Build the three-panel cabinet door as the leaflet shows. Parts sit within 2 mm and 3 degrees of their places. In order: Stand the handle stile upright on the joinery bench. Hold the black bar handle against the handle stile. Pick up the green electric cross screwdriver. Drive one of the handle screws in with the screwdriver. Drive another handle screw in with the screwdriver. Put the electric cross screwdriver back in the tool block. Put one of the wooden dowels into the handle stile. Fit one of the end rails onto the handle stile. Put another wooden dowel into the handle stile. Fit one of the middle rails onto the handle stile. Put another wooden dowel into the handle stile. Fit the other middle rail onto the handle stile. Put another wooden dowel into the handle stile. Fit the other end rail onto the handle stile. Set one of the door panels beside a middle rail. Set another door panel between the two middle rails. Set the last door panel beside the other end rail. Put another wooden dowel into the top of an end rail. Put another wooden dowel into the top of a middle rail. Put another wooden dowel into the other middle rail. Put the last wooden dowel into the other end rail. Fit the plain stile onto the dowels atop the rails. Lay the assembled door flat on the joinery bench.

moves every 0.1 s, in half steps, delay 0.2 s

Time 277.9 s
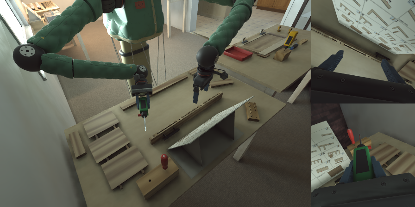C544 R476643384508542410401497489042e360574401 L551636396501600500439500421104e616552498

R511412438512520485500 L601496544500486500500e546492560
R511412438515520482500 L601508544500486500500e540500558
R511412436518518480500 L602524545500486500500e539510560
R514418439520518480500 L597536543500486500500e533518556
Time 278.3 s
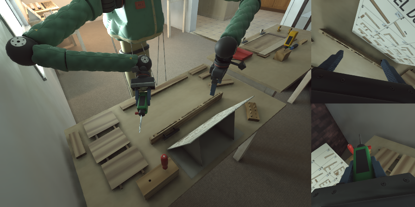C544 R478624370499549413400507505042e359566399 L572633405500600500448500415104e628549512

R511424438522518479500 L596546541500486500500e530524553
R511428436523516476500e500470496 L593550538500486500500e522524549
R506448453519512482500 L569542532500488500500
R504470477509506490500 L535520519
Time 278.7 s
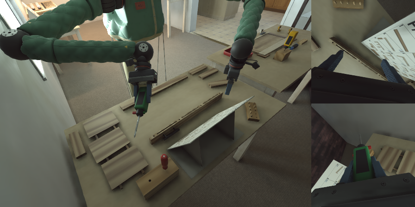C544 R480608357497563422404520520042e358559399 L592641413500600500457500410104e636551525

R502494499 L507510508
hold
hold
R502482478512506491500 L534526517500494500500
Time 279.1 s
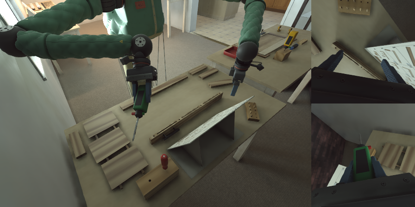C544 R481603352498568427406524526042e357555399 L599645416500600500460500408104e638554531

R506466453523512483500 L569552530500488500500
R508462435531514480500 L589572540500486500500e512532534
R509474437529514481500 L584572537500486500500
R503490439529514481500 L579570535500486500500
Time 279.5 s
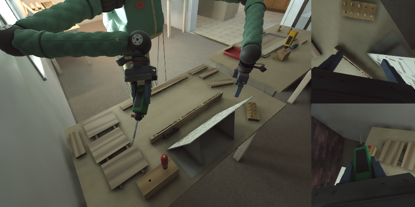C544 R482599345500576435410528533042e357554399 L608652419500600500465500406104e640556534

R500502442531514480500 L582572536500486500500
R500516449531512480500 L579570535499486498500
R502526452532512482500 L579572535499486498500e501532519
R500536460531512484500 L576566534497486499500e500528513
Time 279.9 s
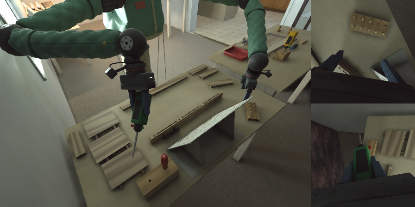C544 R482598332506589454418531549042e359553398 L625666426500600501475501403104e642563541

R499540464531512484500 L572560533498486501500
R499544468532512484500 L555546527500490500500
R500540472532512484500 L536528517500494500500
R500540477532510484500e532518488 L516512509
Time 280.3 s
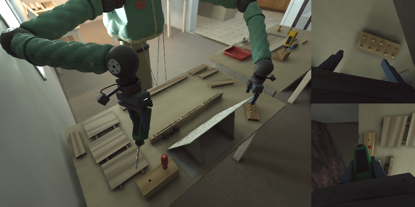C544 R482607323513596475426527562042e363556396 L640680433499600500485500401104e643569546

R499544479535510485500e533522490
R501538478533510486500e538524488
R502538478535510485500e545530488 L501500502
R501534478531508486500e546530487 L501502502
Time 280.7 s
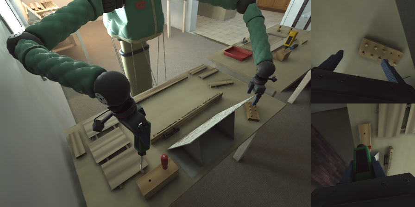C544 R483614318522597495433519572042e367560395 L643682434500600500486500401104e642571547

R501532480532508488500e554526484
R503530480526508490500
R504534482521506492500
R501544485511502496500
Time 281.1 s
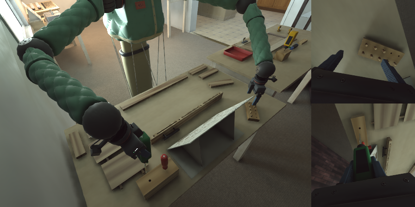C544 R483623312533593519440505580042e375566393 L643682434500600500486500401104e642571547

R502552493506500498500
R500554500
R501548502
R499538503
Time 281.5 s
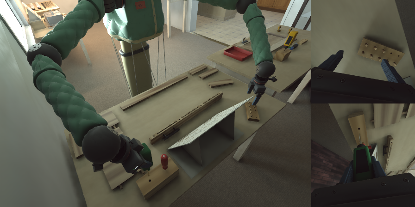C544 R483633309536590526441500581042e382571392 L643682434500600500486500401104e642571547

R500524504
R499508503
hold
hold
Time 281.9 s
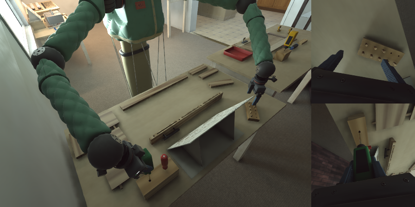C544 R483640309536590526441500581042e383575392 L643682434500600500486500401104e642571547

hold
hold
hold
R500496504
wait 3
R501500502
R503504503502502499500
R503510503e519502495
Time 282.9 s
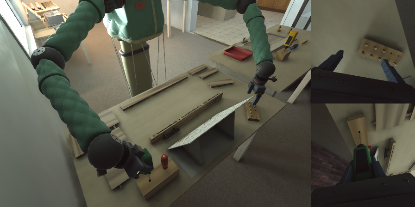C544 R483640309536590526441500581042e383575392 L643682434500600500486500401104e642571547

R501514502501500502500
R501518502
R501522504
R501528504
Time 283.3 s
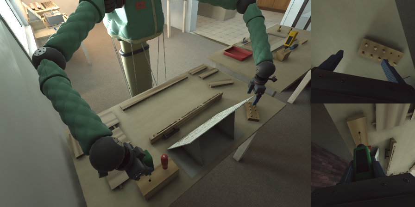C544 R484643309536590526442499581042e384575392 L643682434500600500486500401104e642571547

R501534504
R501544504
R501546504
R500544504
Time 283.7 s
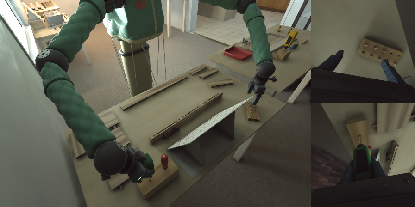C544 R484650309535590526442499581042e386578392 L643682434500600500486500401104e642571547

R500534504
R501520504
R501508504
hold
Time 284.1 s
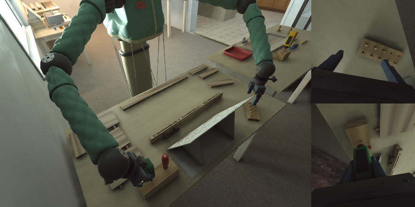C544 R484658309535590526442499581042e388582393 L643682434500600500486500401104e642571547

hold
R501498504
hold
R501500504501500497528 L501500502500500500460
L501500502500500500460
L499500503500500500460
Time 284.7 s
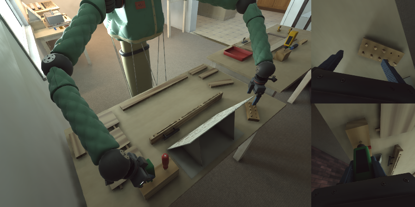C544 R484659309535590526442499581042e389582393 L643682434500600500486500401104e642571547

L499500503500500500460
L499500503500500500460
L501500502500500500460
L501500502500500500467
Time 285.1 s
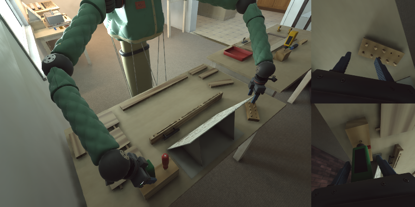C544 R484659309536590526442499581070e389583393 L643682434500600500486500401064e642571547

hold
R499496503e513494495 L499500503
R496486500
R487468494 L499502503
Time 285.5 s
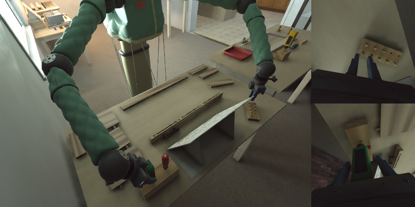C544 R484659309536590526442499581070e389583393 L643682434500600501486501401022e642571547

R478444487499500503500
R472422481
R470404481
R470396481e492456490
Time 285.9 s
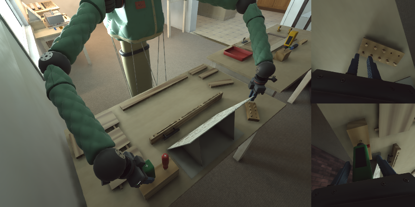C544 R481653307535590526442499581070e387579392 L643682434500600501486501401022e642571547

R478392487e498454488
R483388487e500454489
R483396487
R480412486
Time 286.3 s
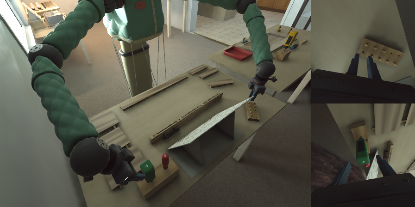C544 R476633303535590526442499581070e383570391 L643682434500600501486501401022e642571547

R480436486
R483460487
R489484493
hold
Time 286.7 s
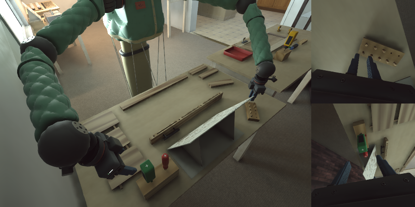C544 R472614300535590526442499581070e381563390 L643682434500600501486501401022e642571547

R500498504
hold
hold
L501506502
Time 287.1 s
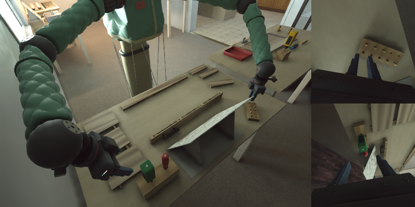C544 R470612299535590526442499581070e381563390 L643682434500600501486501401022e642571547

L501514502
L499524503
L497530503497500499500
L497536503
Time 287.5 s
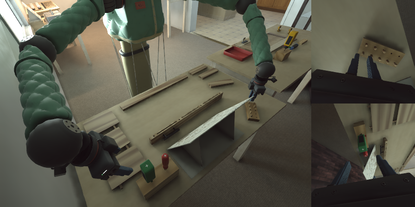C544 R470612299535590526442499581070e381563390 L643683434500600501486501401022e642572547

L499534503e489518483
L499526503
L499518503
hold
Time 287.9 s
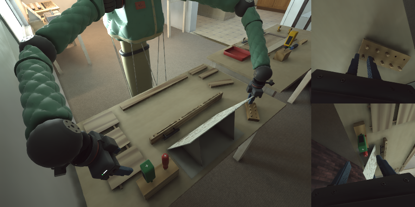C544 R470612299535590526442499581070e381563390 L643690434500600500486500401022e641575546

hold
hold
L501502504500500500478
hold
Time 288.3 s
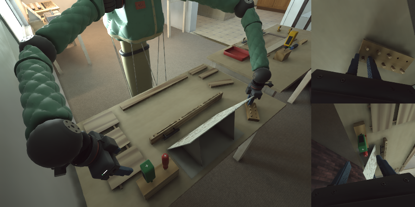C544 R470612299535590526442499581070e381562390 L643692434500600500486500401022e640576545

hold
L499500503
hold
hold
hold
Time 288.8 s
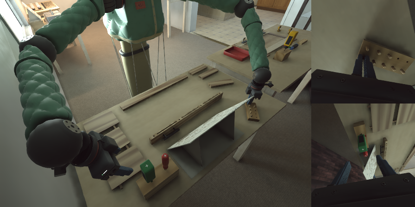C544 R470612299535590526442499581070e381562390 L643692434500600500486500401006e640576545

hold
L501496502
L501486502
L495470504500496500500
L488454509500490500500
L473442514500482500500
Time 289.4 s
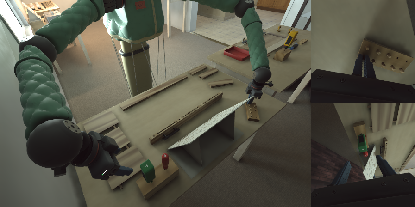C544 R470612299535590526442499581070e381562390 L643691434500600500486500401006e641576545

L457438522500474500500e514466520
L441444530501466502500e514466520
L431450532501462502500
L424462537501460502500
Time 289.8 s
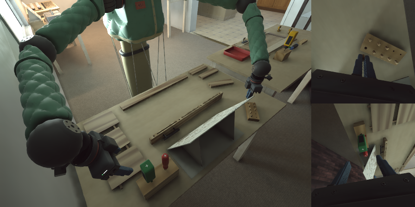C544 R470612299535590526442499581070e381562390 L637680436501600500498500400006e644570550

L422466537500462500500
L419474541501460502500
L416482539501460502500e503498514
L418496539501462502500e500504506
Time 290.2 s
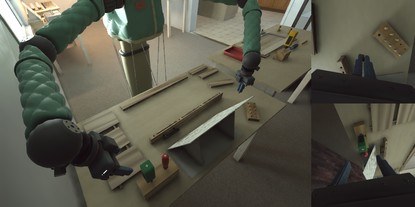C544 R470612299535590526442499581070e381563390 L623671443501600500525500403006e646565556

L422508537500464500500e498510501
L437524532500470500500e497518497
L457534522500478500500
L475536513501486502500
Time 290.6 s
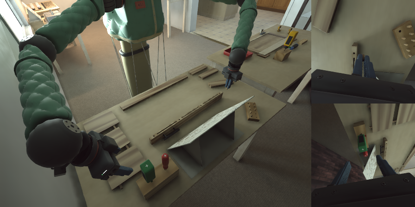C544 R470612299535590526442499581070e381562390 L606669450500600500551500414006e647565559

L490530508
L497518503
hold
hold
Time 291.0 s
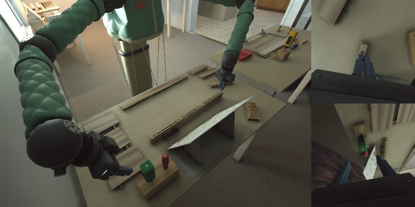C544 R470612299535590526442499581070e381562390 L599676453500600500560500420006e646569559

hold
L501504502
L501506502
L499512503
L500514504
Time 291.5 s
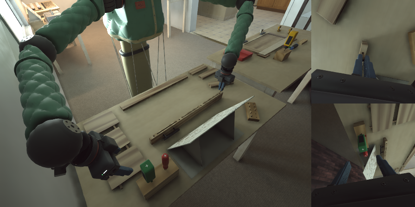C544 R470612299535590526442499581070e381562390 L599677453500600500560500420006e646570559

L500516504
L501516502
L501516502
L501512502
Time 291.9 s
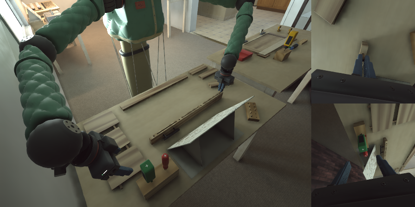C544 R470612299535590526442499581070e381562390 L599679453500600500560500420006e646571558

L501510504
hold
hold
hold
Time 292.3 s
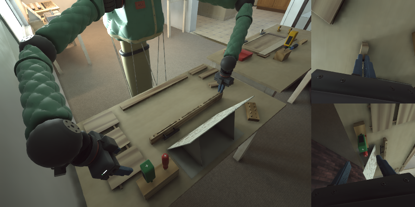C544 R470612299535590526442499581070e381562390 L599681453500600500560500420006e645572558

L501502502
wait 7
L501500502500500500511
hold
hold
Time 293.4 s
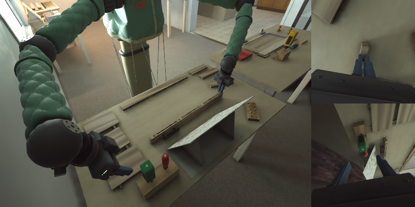C544 R470612299535590526442499581070e381562390 L599681453500600500560500420006e645573558

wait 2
L499498503
L499494503
L499486503
L501482502
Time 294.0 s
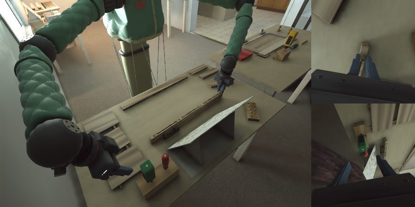C544 R470612299535590526442499581070e381562390 L599681453500600500560501420017e645572558

L501482502
L499488503
L499494503
hold
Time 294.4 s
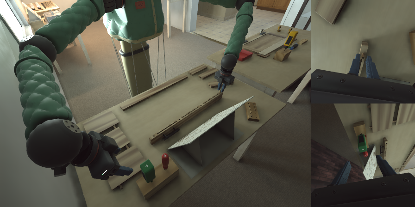C544 R470612299535590526442499581070e381562390 L599678453500600500560500420017e646571558

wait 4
L500502504
hold
hold
L501502502499498498483
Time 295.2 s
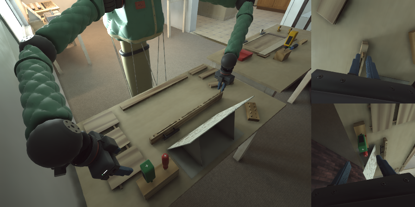C544 R470612299535590526442499581070e381562390 L599677453500600500560501420017e646571559

hold
L499500503498500501500
hold
hold
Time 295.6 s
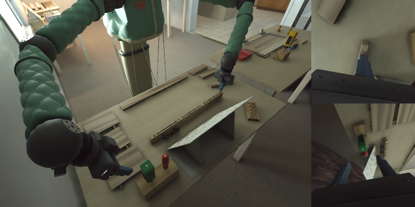C544 R470612299535590526442499581070e381562390 L599677453501600500561500420000e646571558

L501504502
L501508502
L501512502
L499516503
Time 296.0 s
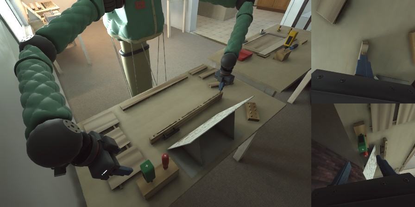C544 R470612299535590526442499581070e381562390 L599677453500600500560500420000e646571559

L499520503
L500526504
L500528504
L500526504
